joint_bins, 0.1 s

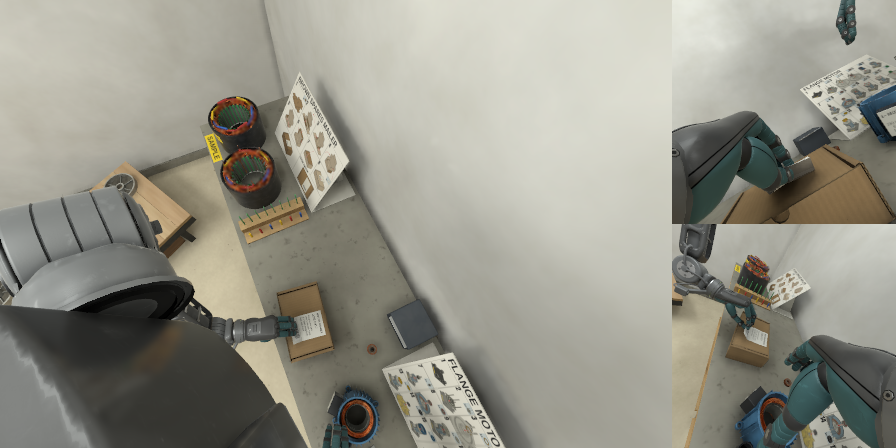R joints 4 70 -108 129 -64 -45 85, 31 -159 241, 6 6 -100, 64 76 8, 96, tips 15 -12 123, 21 106 124, 4 106 126, -13 107 122. L joints -26 30 -64 62 -136 -69 159, 87 132 98, 58 -37 -73, -68 28 -68, 0, tips 15 -40 124, 21 -51 125, 4 -52 125, -12 -50 121. Torso joints 710. Base. Head 55 69. Camera 192 46 1028, 21 30 -93, 82 -57 0

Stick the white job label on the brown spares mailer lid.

128 128 128 128 128 128 128 255 128 128 128 128 128 128 128 128 128 128 128 128 128 127 128 127 128 128 128 0 128 128 128 128 128 128 128 128 128 128 128 128 128 128 128 128 128 128
